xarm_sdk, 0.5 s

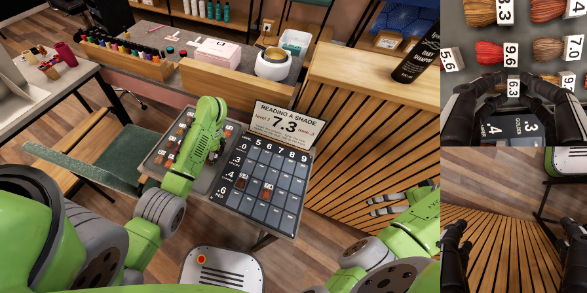R 357 -504 75, 0 0 -100, 0 100 0, 126, tips 18 -74 147, 18 74 147, -18 74 147, -18 -74 147. L 491 110 23, 0 0 -100, 93 -36 0, 15, tips 18 15 147, 18 -16 147, -18 -16 147, -18 16 146. Base. Head 10 56. Camera 102 11 684, 54 10 -83, 18 -98 0
right.set_servo_cartesian([356.8, -504.3, 75.0, 179.9, -0.1, 180.0])
right.set_gripper_position(850)
right.move_thumb(18.5, -73.8, 146.7)
right.move_index(18.4, 73.6, 146.7)
right.move_middle(-18.4, 73.6, 146.7)
right.move_ring(-18.4, -73.6, 146.7)
left.set_servo_cartesian([490.9, 109.5, 23.5, -180.0, 0.1, 68.9])
left.set_gripper_position(103)
left.move_thumb(18.5, 15.3, 146.6)
left.move_index(18.4, -16.0, 146.8)
left.move_middle(-18.4, -15.7, 146.6)
left.move_ring(-18.4, 15.5, 146.5)
base.move(0.0, 0.0, 0.0)
head.move(10.4, 56.3)

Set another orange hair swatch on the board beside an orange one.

right.set_servo_cartesian([356.9, -504.4, 74.9, 179.9, 0.0, 180.0])
left.set_servo_cartesian([490.3, 98.5, 49.5, -180.0, 0.1, 68.9])
left.set_gripper_position(0)
left.move_thumb(18.5, 12.1, 145.5)
left.move_index(18.4, -12.3, 145.8)
left.move_middle(-18.4, -12.4, 145.6)
left.move_ring(-18.4, 12.1, 145.5)
base.move(0.0, -0.1, 0.0)
